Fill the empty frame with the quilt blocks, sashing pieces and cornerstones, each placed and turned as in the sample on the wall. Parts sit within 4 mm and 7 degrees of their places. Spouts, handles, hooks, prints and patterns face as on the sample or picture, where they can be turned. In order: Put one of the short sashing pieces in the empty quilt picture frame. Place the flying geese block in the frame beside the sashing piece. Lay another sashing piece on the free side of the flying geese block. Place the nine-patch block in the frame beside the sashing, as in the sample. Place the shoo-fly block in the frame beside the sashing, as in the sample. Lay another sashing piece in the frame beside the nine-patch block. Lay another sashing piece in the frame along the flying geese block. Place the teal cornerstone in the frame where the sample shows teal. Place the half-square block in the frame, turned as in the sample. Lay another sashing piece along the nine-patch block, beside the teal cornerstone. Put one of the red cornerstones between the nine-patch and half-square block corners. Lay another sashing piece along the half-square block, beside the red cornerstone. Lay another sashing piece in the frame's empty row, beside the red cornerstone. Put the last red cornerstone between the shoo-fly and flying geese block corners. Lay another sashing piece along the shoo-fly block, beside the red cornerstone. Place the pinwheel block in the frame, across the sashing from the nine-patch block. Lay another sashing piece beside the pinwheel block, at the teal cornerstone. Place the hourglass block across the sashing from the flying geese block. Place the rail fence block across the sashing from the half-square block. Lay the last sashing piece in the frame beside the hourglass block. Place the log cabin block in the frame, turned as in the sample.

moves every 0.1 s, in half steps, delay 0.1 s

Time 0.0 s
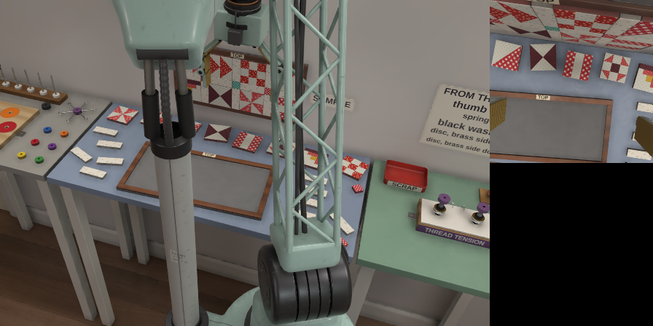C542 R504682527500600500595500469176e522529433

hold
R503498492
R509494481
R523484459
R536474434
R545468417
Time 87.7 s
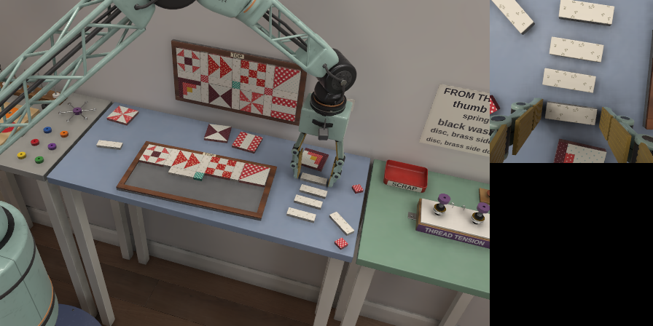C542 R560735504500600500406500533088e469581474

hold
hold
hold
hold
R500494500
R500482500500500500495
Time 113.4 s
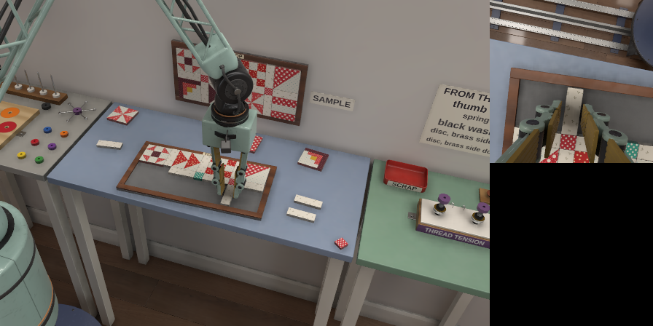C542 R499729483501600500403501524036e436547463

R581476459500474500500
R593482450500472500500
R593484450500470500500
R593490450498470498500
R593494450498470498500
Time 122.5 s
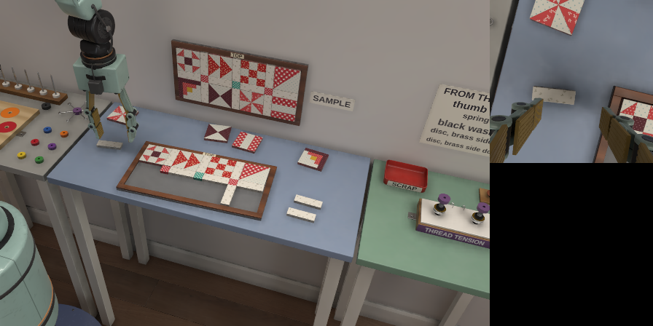C542 R411724534503600499599497485088e383533492

R481518511
hold
hold
hold
R500520500500498502500
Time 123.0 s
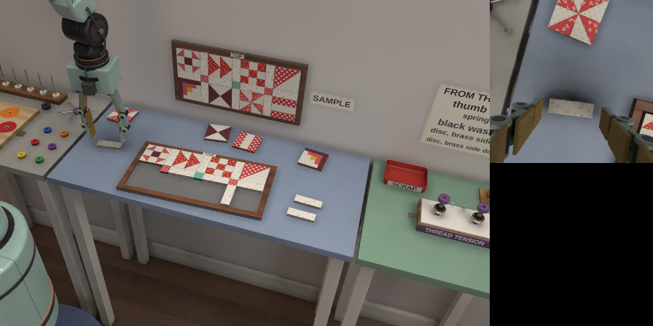C542 R406728537501600500599499486088e383535497

R500536498
R502538500
R500522498
R500510500
hold
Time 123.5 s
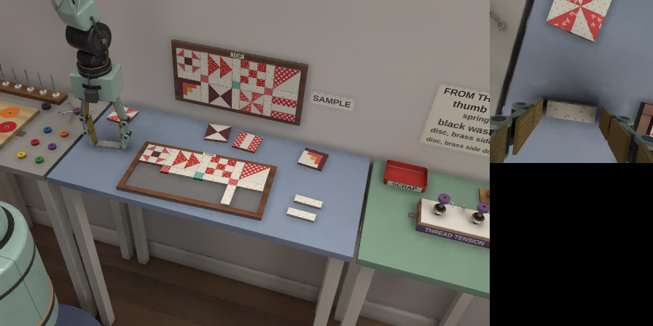C542 R406734537500600500599500487088e387539503

hold
R500500500500500500484
hold
hold
hold
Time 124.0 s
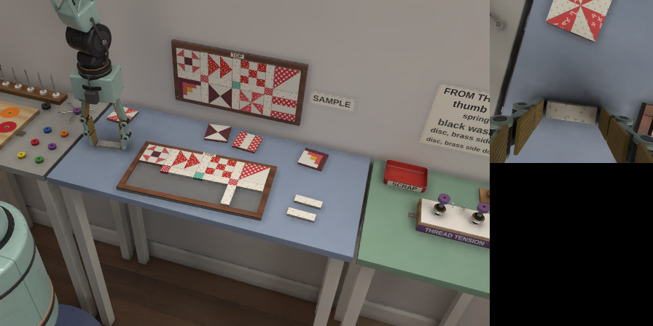C542 R406735537500600500599500487080e387539503

hold
hold
R500492500500500500495
R500480500
R506468494
R517462487500502500500
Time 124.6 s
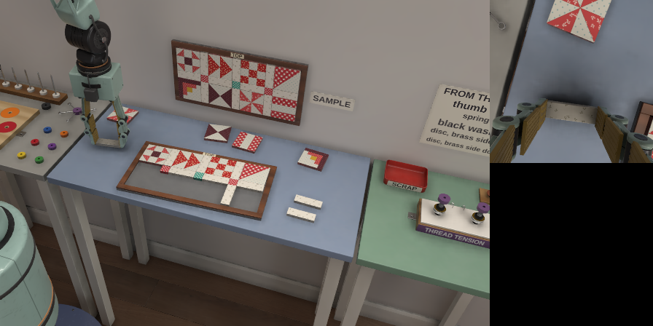C542 R406732537500600500599500487075e386538501

R540462469500504500500
R565468448500508500500
R584478433500510500500
R591486428498510498500
R589494430496508496500
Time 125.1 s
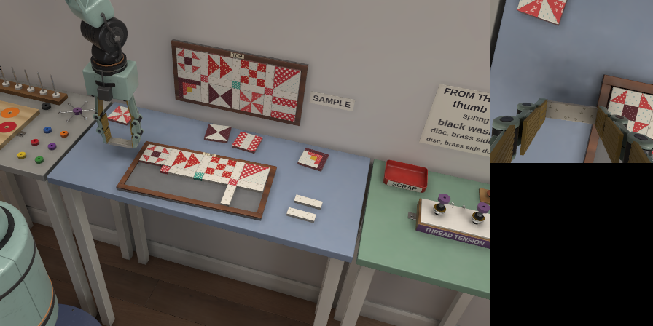C542 R421724525498600502598503481075e389532486

R582500433494508496500
R568508446494508496500
R548514463
R525514480
R510508493
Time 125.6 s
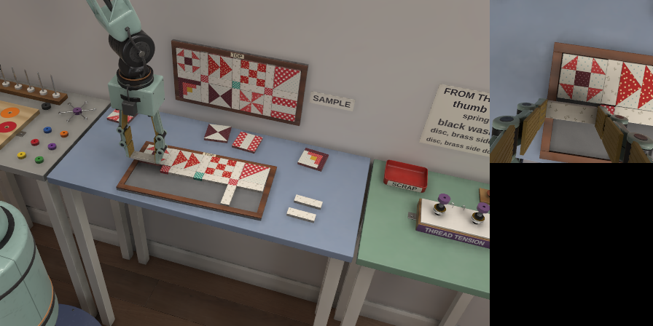C542 R438725511498600501597502475075e400533478

hold
R498500500498500498500
R498500500
hold
hold
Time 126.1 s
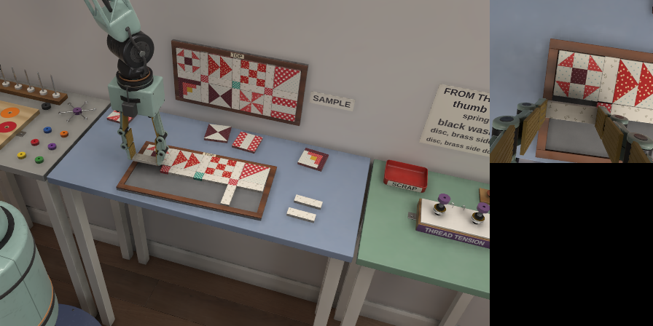C542 R439725511500600500597500475075e401534479

R502516500500502500500
R504528500
R504528502
R502514502
R504508504
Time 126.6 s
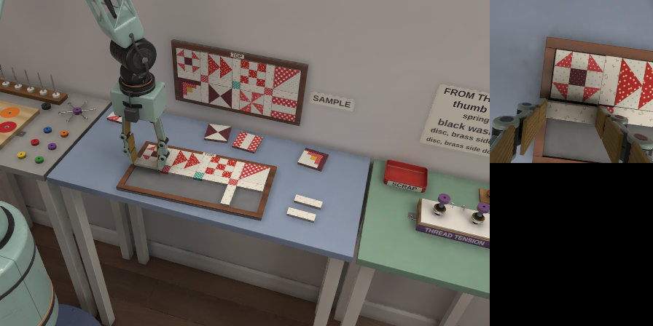C542 R439730511500600500597500475075e405536482

R506508502
R506506502
R502504500500500500510
R500502500500500500507
hold
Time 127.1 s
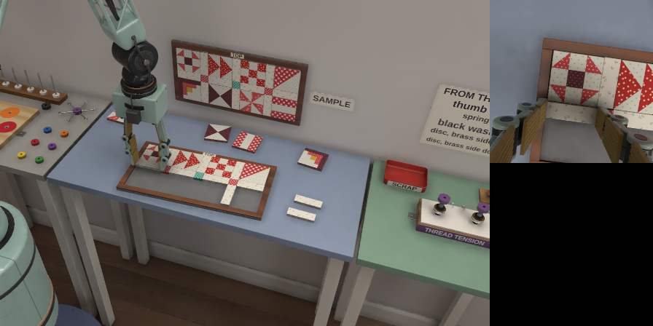C542 R440731511500600500597500475075e406537483

hold
R500498500
R500488500
R498476502500500500506
R493470512
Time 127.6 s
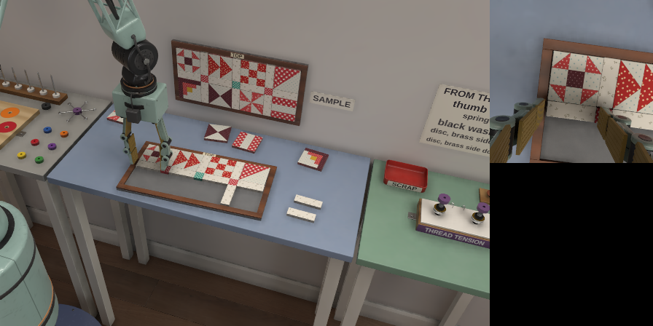C542 R440730511500600500597500475082e406537483

R484472527500502500500
R472478554500504500500
R459482578500504500500
R454486591500504500500
R452490589502504502500
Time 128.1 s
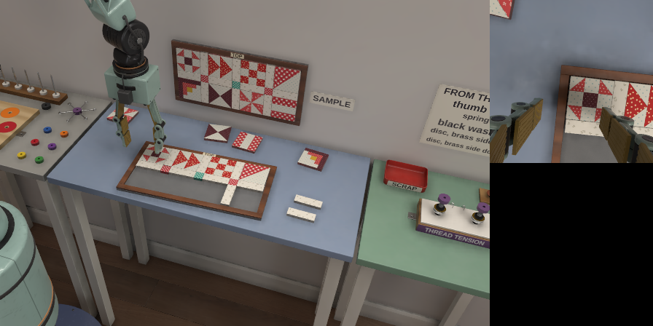C542 R434724524501600499596499472088e397534484

R454494591504506502500
R452496589
R452498591504504504500
R452504589504506504500
R454508589
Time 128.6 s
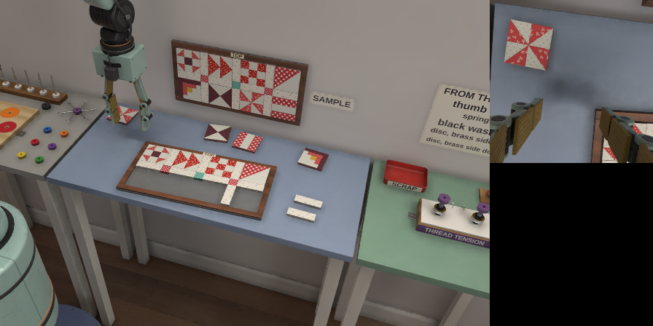C542 R421722548501600499595498468088e388536496

R452510589504504502500
R454512585504504502500
R459516580504504502500
R470520558504504502500
R482524537
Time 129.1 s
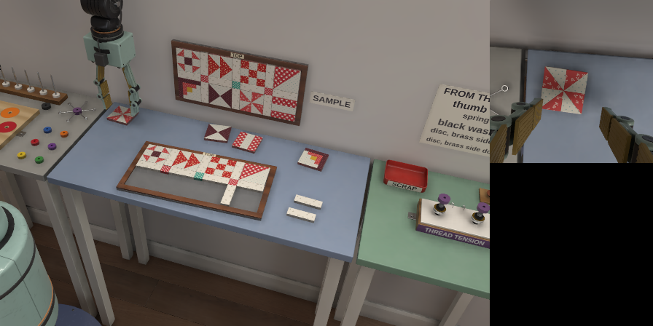C542 R410725570501600498593498464088e382541511

R491516515
hold
hold
hold
R502520500
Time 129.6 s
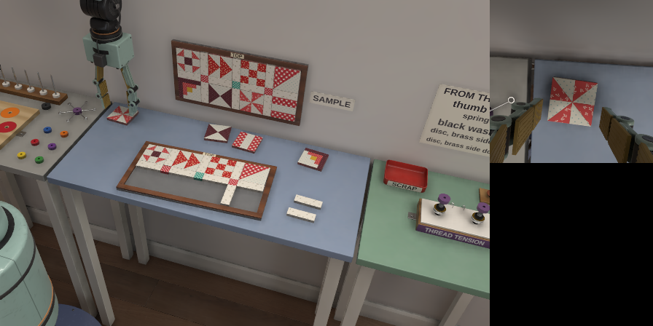C542 R408728573501600500593499463088e382544515

R500538498
R500540500
R500522498
R500508500
R500502500500500500483
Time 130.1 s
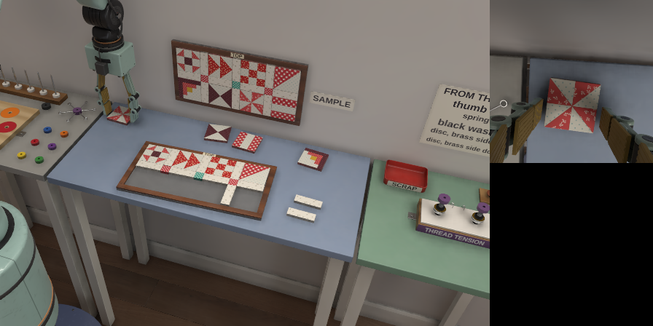C542 R408735573500600500593500463088e385547519

hold
hold
hold
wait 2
R500498500500500500495
R500488500
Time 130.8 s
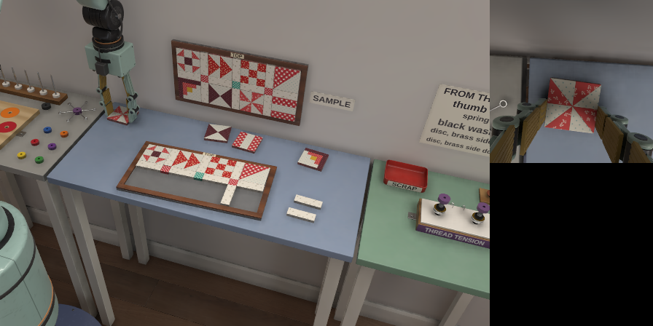C542 R408735573500600500593500463075e385547520

R502476498
R511468489500494500500
R522470475500486500500
R543472453500474502500
R562474434500464500500
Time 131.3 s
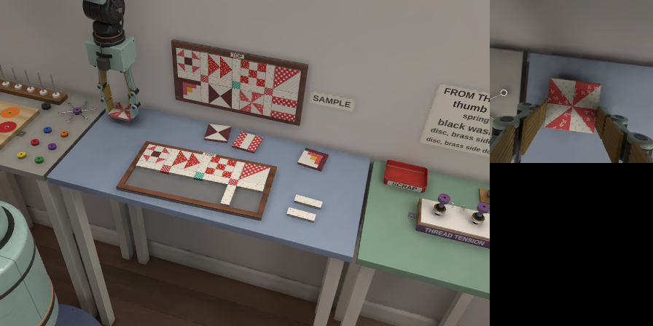C542 R411728569500600500595500470075e384544514

R571478420500458500500
R571482420498456498500
R573484421496456498500
R571486420494458498500
R571488420496458496500
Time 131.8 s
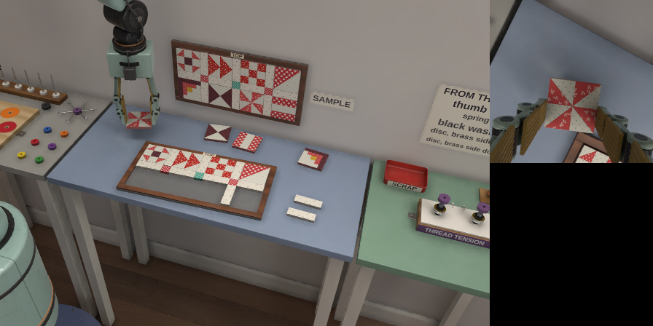C542 R430723549498600502600501509075e393538499

R571490420496456496500
R573492419496456496500
R571494420496456496500
R571496420496458496500
R571498420496458496500
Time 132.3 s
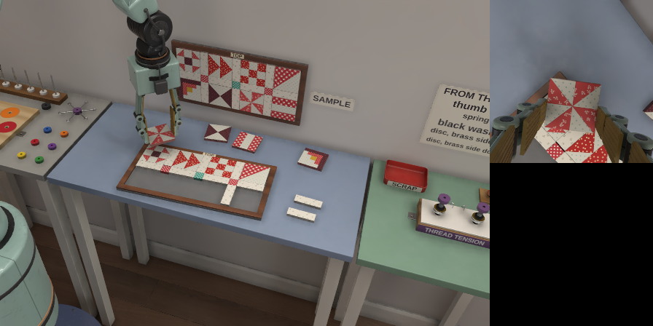C542 R449720528499600502588500547075e402536485

R571502420496456498500
R571504420496456498500
R573506419494456496500
R573506421496458496500
R573508421496458496500
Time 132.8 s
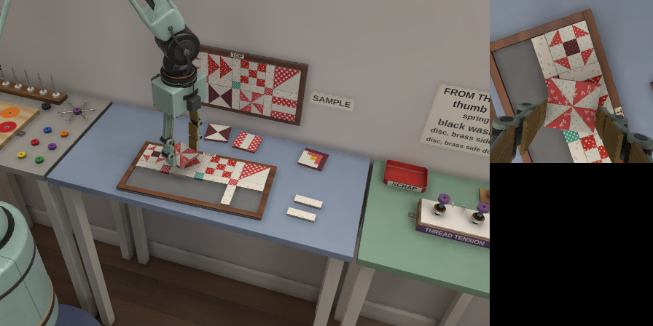C542 R467721507499600502562499578075e412537474

R573510421496458496500
R569512424496458496500
R563514430496462496500
R545516449496472498500
R530518468496482498500
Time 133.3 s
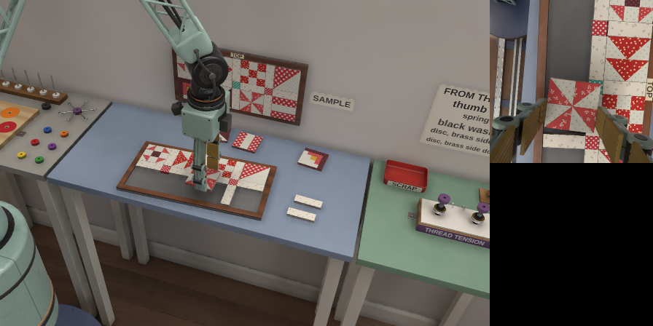C542 R485724488499600502530498595075e424540464

R515512487
hold
R498500502498500498500
hold
R500502500
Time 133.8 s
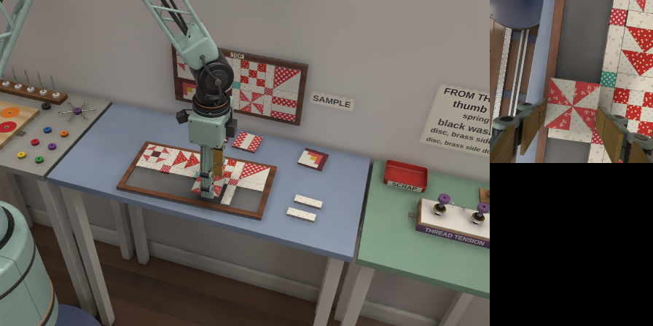C542 R487725485500600500525500597075e427542463

R502514500
R504526502
R504526502
R502516502
R504508502
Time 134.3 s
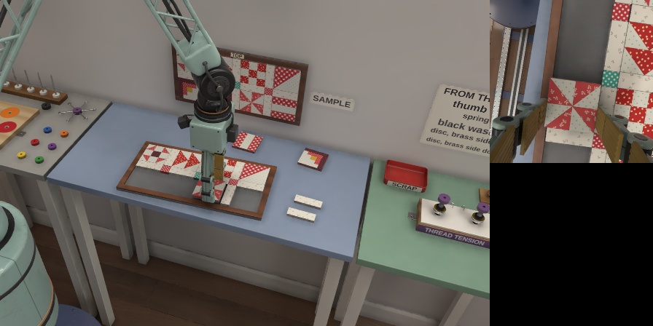C542 R488730486499600500525500597075e431544465

R506508504
R504506502
R502504500500500500510
R500502500500500500507
hold
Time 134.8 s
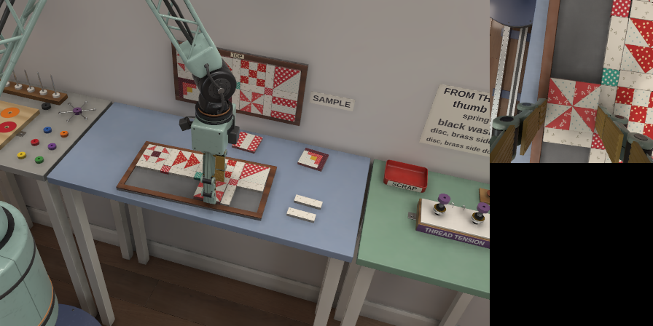C542 R489731486500600500525500597075e432546465

hold
R500498500
R500488500
R502476498500500500460
R514470499500500500460
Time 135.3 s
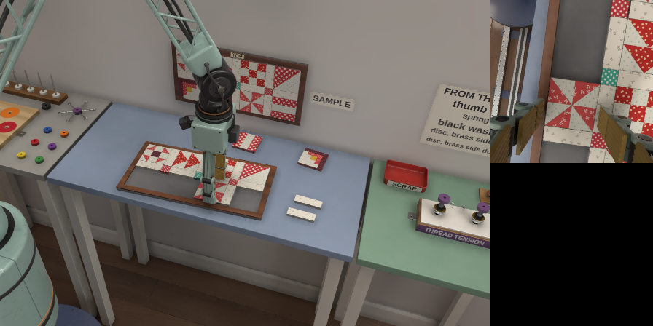C542 R489730486500600500525500597079e432545465

R534472498500502500463
R569476494500504500500
R597480492500504500500
R611488491500504500500
R611492491500506500500
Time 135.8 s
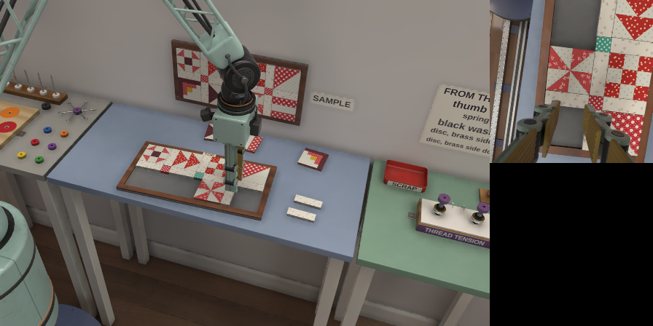C542 R505723485499600500527500596036e433546463

R613496489500506498500
R613500489500504496500
R613504491498504496500
R613508491498506496500
R609514491
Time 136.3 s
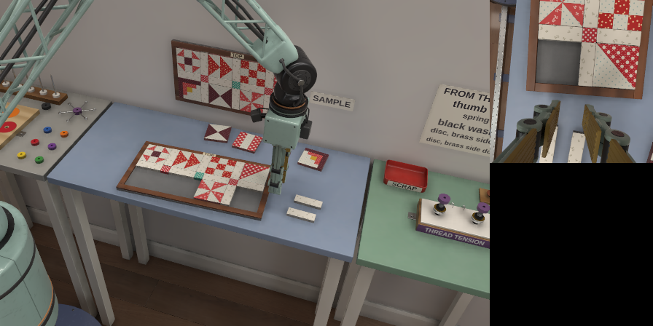C542 R534722483498600500532501595036e450557461

R597518492500504494500
R572522495
R546526497500502494500
R522518499
R506508500
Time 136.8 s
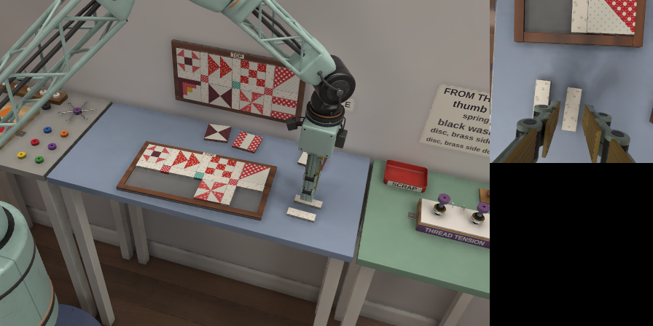C542 R554727481498600500534501594036e463570460

hold
hold
R498520500
R498538500
R500540500
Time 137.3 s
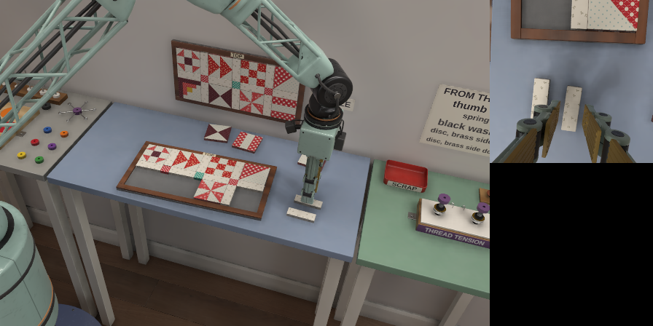C542 R553730481500600500534500594036e464570461

R500522500
R500508500
R500504500500500500484
hold
hold
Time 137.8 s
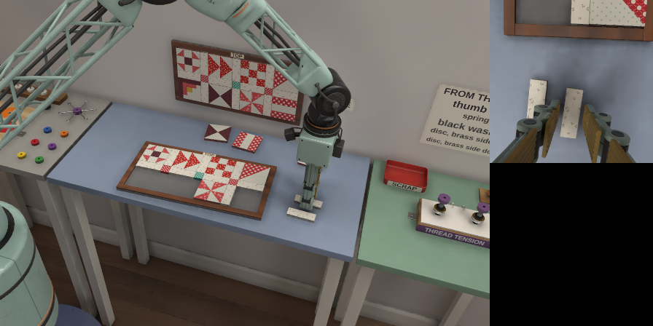C542 R554735481500600500534500594033e466573461

hold
R500498500
R500488500
R498476502500502500494
R486468501500508500500
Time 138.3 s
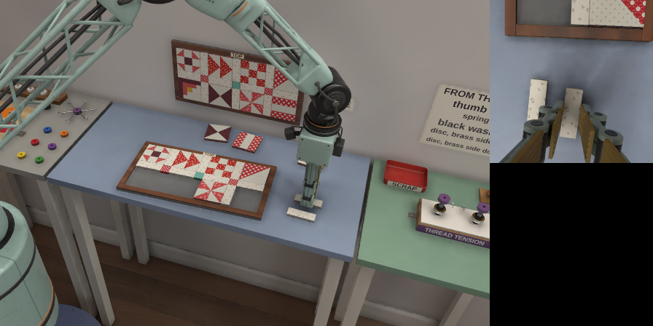C542 R554733481500600500534500594024e466573461

R468466504500516500500
R437468506500530500500
R413472508500544502500
R399478510500552502500
R397480509500554504500
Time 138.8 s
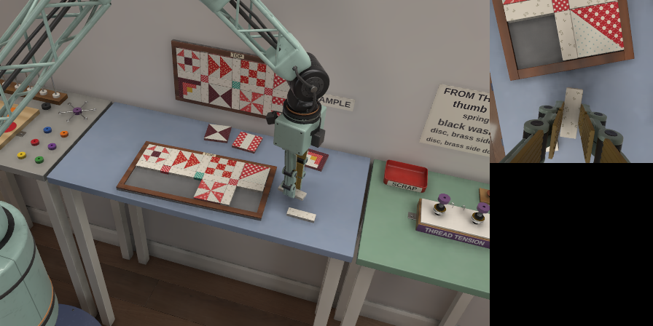C542 R539725482502600500558499582024e455562461

R397484511500554504500
R399488512500552506500
R397492509500552506500
R397496509502552504500
R397498509502554504500
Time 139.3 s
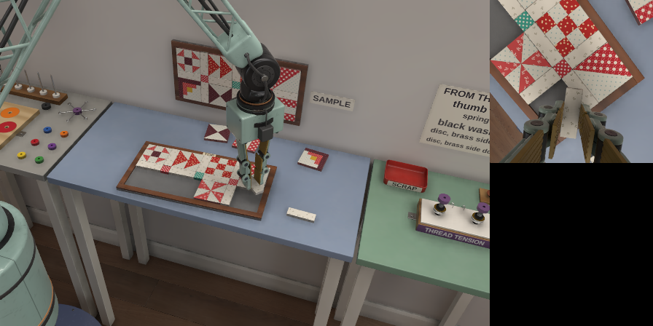C542 R512722485502600500590498545024e438549462

R399500512500554504500
R399502512500552506500
R399506510500552506500
R403508510502550504500
R411510510502546504500
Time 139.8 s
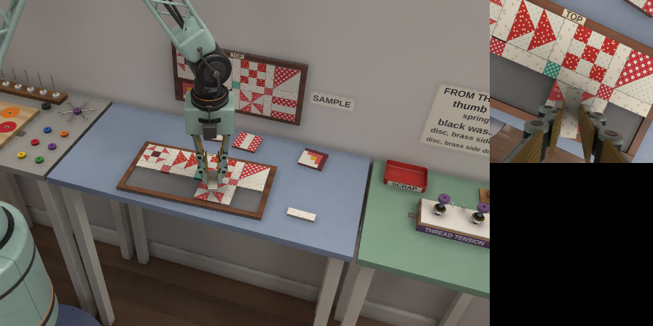C542 R485723488502600500600498497024e424540464

R433514506502534504500
R460516503500520504500
R482512501500510504500
R494504502500502504500
hold
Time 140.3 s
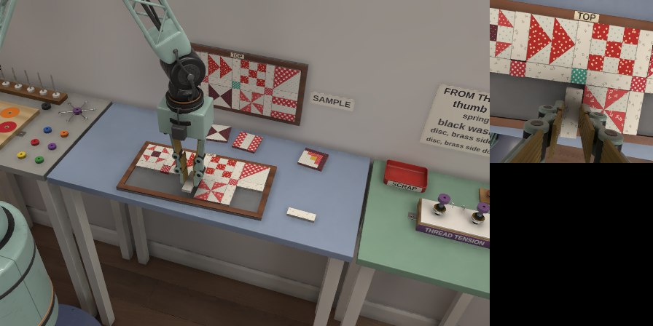C542 R472726489501600500597499475024e419538466

hold
R502500500
hold
R502500500
R502500500
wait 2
R502514502
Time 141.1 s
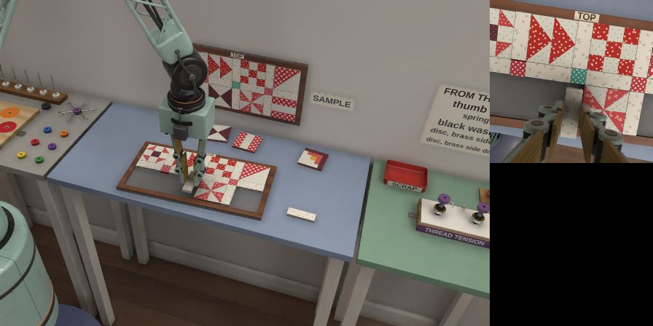C542 R473725489500600500597500475024e419538466

R502528504
R504528504
R502514502
R504508502
R506508502
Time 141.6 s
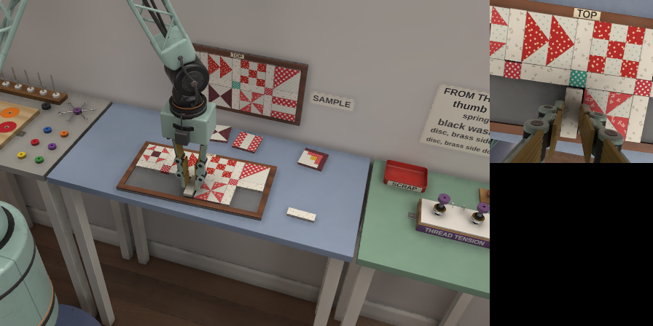C542 R473730490500600500597500475024e423541468

R504506502
R502504502500502500510
R500502500500502500507
R500500500500500500500
R500500500
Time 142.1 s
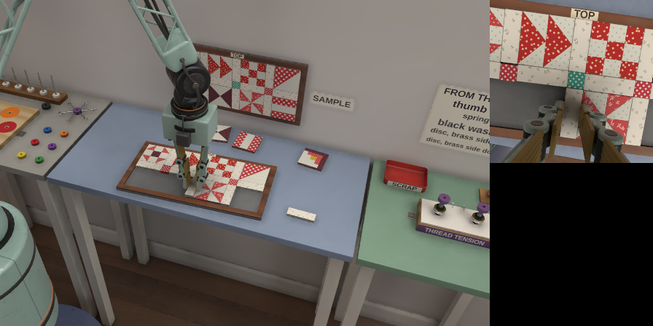C542 R474732490500600500597500475024e425542469

R500498500
R500488500
R500476502500500500540
R503470514500500500540
R508472531500498500540
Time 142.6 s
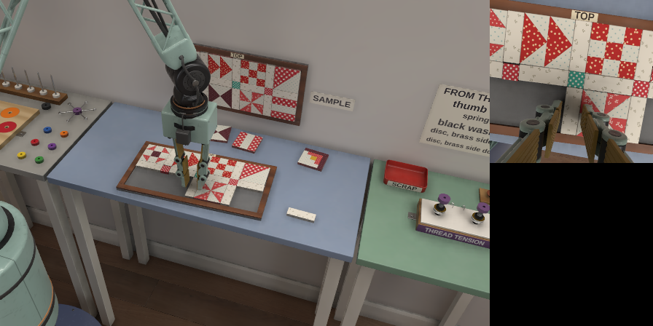C542 R474729490500600500597500475031e423541468

R514478559500496500540
R521484585500496500529
R524488600500496500500
R524492600502496500500
R522494598502494500500
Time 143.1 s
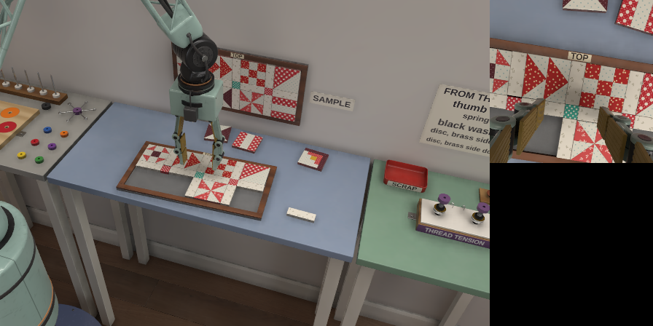C542 R478723507500600499597500477083e420541475

R522498600504494500500
R524504602504496500500
R524508598504496500500
R522512594504494498500
R521516585
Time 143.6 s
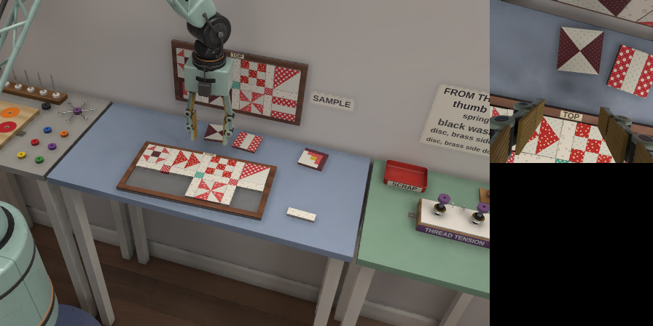C542 R484723533499600498598500482083e423548490

R516520565504498498500
R511524541
R505516516
hold
hold
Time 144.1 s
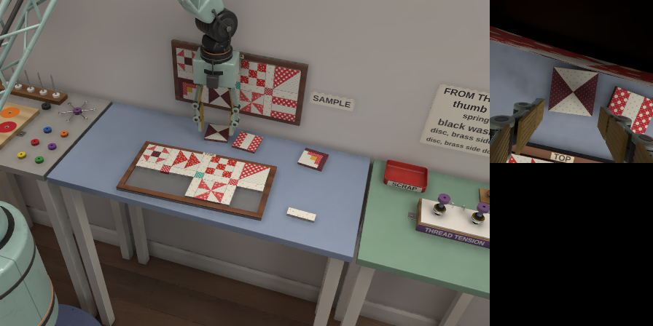C542 R488728548500600499599500484083e427555500

hold
hold
hold
hold
hold
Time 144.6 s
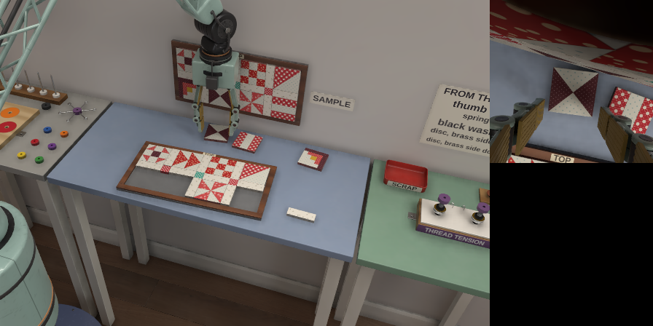C542 R488728548500600500599500484083e427554499

hold
R498520500
R498538500
R500540502
R500522500
R500508500
